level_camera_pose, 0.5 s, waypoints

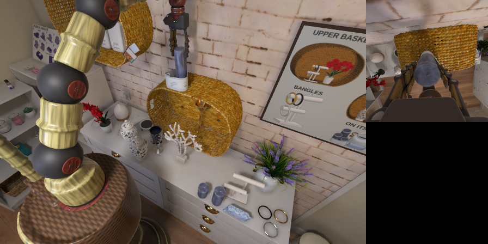R -13 382 906, 5 100 -3, 82 -6 -57, 63. Base. Camera 1113, 0 70 71, 100 0 0
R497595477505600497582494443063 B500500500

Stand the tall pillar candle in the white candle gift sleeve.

R496595476505600497582494443084
